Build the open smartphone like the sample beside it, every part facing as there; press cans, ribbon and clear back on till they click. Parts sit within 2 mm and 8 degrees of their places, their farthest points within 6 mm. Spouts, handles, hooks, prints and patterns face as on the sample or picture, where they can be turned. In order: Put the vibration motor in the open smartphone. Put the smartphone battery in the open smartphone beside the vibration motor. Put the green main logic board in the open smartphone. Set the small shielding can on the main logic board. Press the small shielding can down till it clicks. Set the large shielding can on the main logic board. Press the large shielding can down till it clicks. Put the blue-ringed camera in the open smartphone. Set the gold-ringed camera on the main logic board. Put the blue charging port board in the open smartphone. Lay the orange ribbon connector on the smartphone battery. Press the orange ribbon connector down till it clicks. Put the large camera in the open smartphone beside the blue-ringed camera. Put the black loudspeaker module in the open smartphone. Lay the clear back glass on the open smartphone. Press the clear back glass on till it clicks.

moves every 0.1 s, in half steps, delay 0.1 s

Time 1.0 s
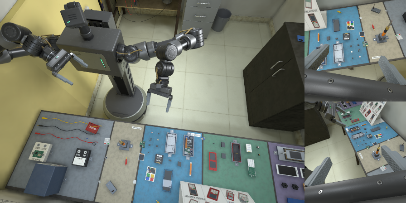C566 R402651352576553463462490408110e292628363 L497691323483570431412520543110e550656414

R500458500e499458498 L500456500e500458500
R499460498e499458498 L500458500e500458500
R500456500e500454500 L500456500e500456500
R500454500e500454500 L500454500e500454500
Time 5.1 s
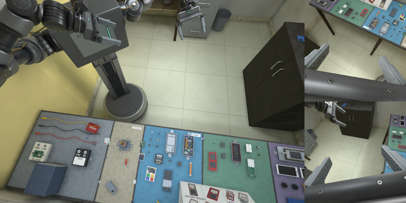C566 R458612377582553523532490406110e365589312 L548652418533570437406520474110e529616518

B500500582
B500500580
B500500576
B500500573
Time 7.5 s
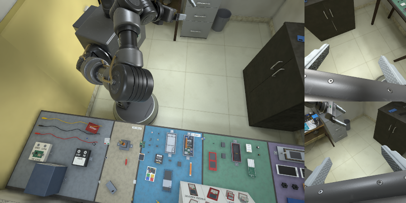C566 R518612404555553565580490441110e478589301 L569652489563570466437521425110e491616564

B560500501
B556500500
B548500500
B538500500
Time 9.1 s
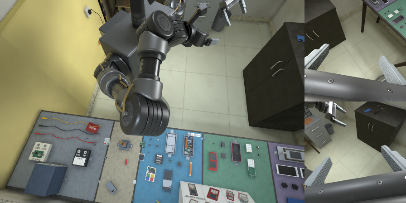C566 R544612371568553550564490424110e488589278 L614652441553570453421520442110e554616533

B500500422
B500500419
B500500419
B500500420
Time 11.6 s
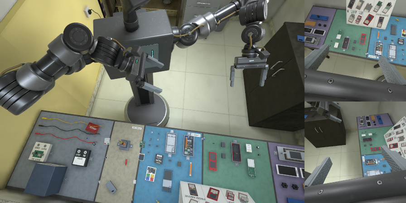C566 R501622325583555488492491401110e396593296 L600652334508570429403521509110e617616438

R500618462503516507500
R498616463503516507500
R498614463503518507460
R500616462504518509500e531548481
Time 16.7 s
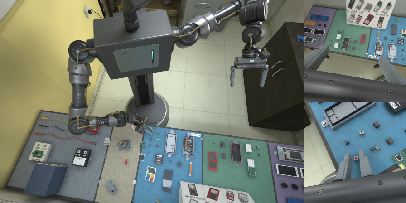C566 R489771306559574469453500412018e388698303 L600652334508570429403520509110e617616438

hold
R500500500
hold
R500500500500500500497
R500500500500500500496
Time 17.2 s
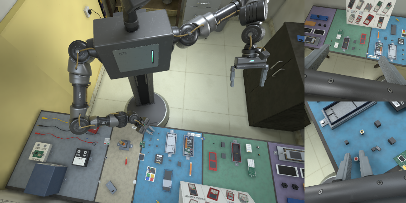C566 R489772306559574469453500412018e389699304 L600652334508570429403520509110e617616438

hold
R500500500500500500497
hold
R500500500500500500497
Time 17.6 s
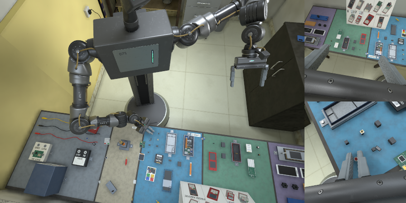C566 R489772306559574469453500412011e389699304 L600652334508570429403520509110e617616438

hold
hold
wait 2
R498492501500500500496
R500482500
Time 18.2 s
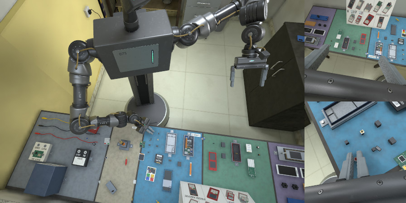C566 R489772306559574469453500412009e389699304 L600652334508570429403520509110e617616438

R506466495500496500500
R520456486500492500509
R547460469500486500500
R573474454501482502500
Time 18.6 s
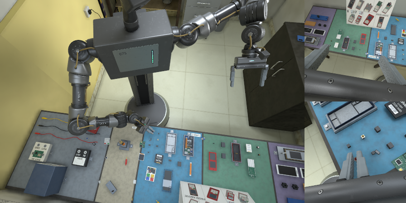C566 R491767305560574470455500410008e389695301 L600652334508570429403521509110e617616438

R587486441501478502500
R592494438500478500509
R589502440500478500500
R588506443500478500500
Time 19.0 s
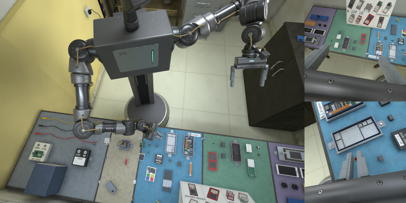C566 R507763295563574479468500405009e403689295 L600652334508570429403520509110e617616438

R579510447500480500500
R567514455500482500500
R550518465500486500500
R535518476500490500500
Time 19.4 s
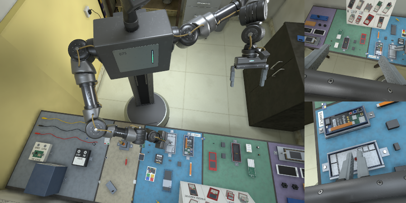C566 R523765285566574488482500402009e420686295 L600652334508570429403521509110e617616438

R517514490
hold
hold
hold
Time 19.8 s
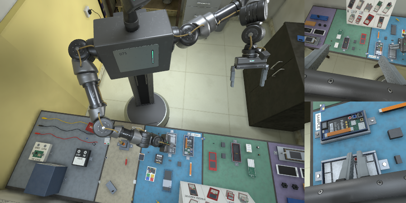C566 R528768282566575491486501401009e427686297 L600652334508570429403520509110e617616438

hold
hold
hold
R500502500
hold
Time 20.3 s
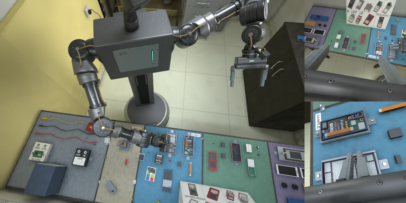C566 R528768282566574491486500401009e427686297 L600652334508570429403520509110e617616438

hold
hold
R499506498
R499512498
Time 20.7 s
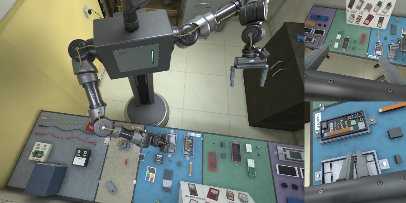C566 R528768282566574491486500401009e427687297 L600652334508570429403520509110e617616438

R500516500
R500514500
R500510500
R500504500500500500510
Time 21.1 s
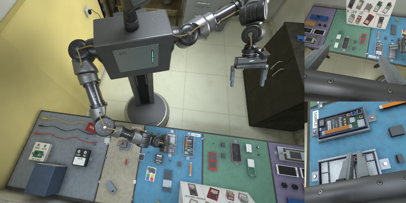C566 R528771281566575491486500401009e428688298 L600652334508570429403520509110e617616438

R500500500500500500505
R500500500
hold
hold
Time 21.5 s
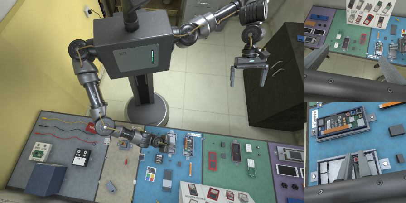C566 R528772281566575491486500401014e428688298 L600652334508570429403520509110e617616438

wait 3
R498492501
R498484501500500500540
R494468496500502500540
R486460489501502502540
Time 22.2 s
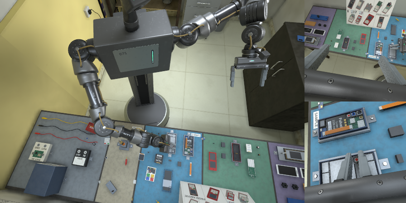C566 R527770281566575491486500401016e427688298 L600652334508570429403520509110e617616438

R463462469499502503540
R439474452500504504529
R422488440501506506500
R420496439503506505500
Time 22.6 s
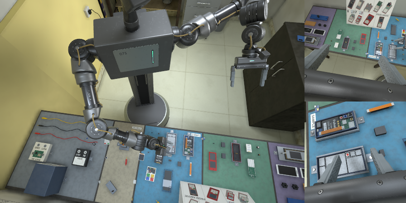C566 R519763275564576489484500401066e421682293 L600652334508570429403520509110e617616438

R423504441502504504500
R434510450500504504500
R451516462500504504500
R462518472
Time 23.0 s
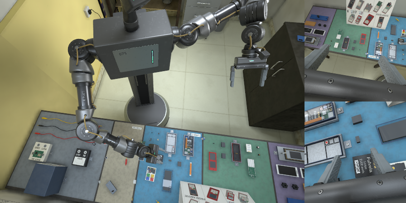C566 R505764263561578488480500402066e411679291 L600652334508570429403520509110e617616438

R479514484501502502500
hold
hold
hold
R501510502
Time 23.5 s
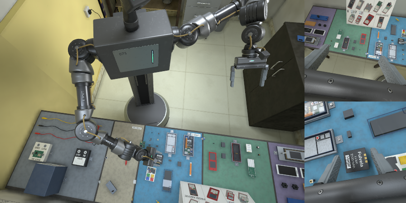C566 R501766260560579487479500402066e410680291 L600652334508570429403520509110e617616438

R500520504
R501526506
R502522504
R501516502
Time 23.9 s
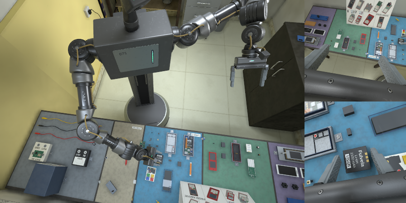C566 R502770261560579487479500402066e411682292 L600652334508570429403520509110e617616438

R501510502
hold
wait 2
R499500498500500500497
hold
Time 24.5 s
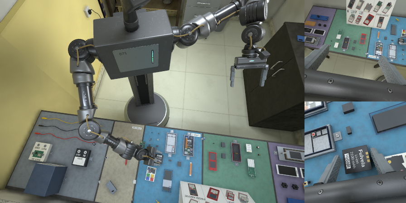C566 R502772261560579487479500402066e412683292 L600652334508570429403520509110e617616438

hold
hold
R498500501500500500497
hold
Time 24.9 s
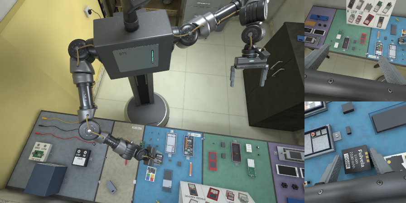C566 R502772261560579487479500402063e412683292 L600652334508570429403520509110e617616438

R500500500500500500497
hold
hold
hold
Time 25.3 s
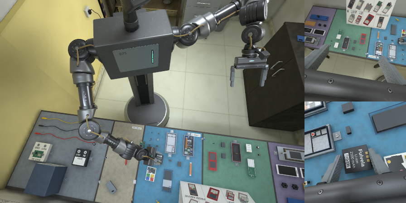C566 R502772261560579487479500402058e412683293 L600652334508570429403520509110e617616438

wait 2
R498492501
R499482503
R506466508
R516456519500498500500
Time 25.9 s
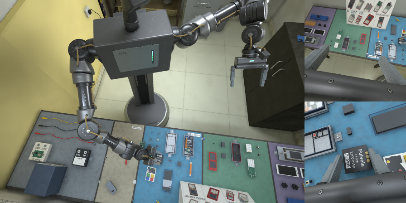C566 R502770261560579487479500402058e411682292 L600652334508570429403520509110e617616438

R536460547500496500500
R555476573500494500500
R568494592500494500500
R570504591500494500500
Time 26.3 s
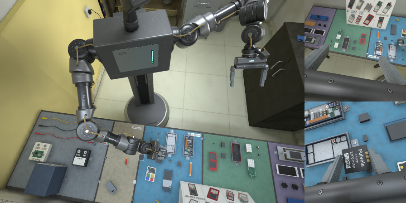C566 R509763272561579489482500402058e412679291 L600652334508570429403521509110e617616438

R564510583
R554514572500496500500
R539518554500496500500
R527520538
